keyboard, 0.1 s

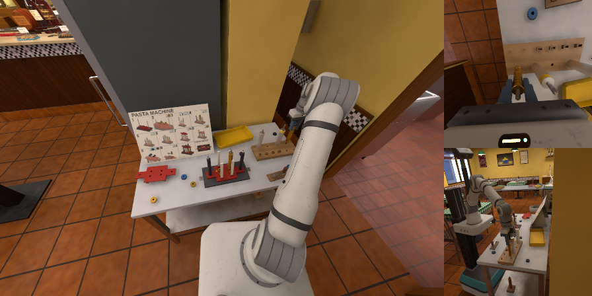R 414 564 656, 0 100 0, -98 0 -21, 22. Base. Camera 721, 0 75 66, 100 0 0

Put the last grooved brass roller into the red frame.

> a9 r13 s12 x9
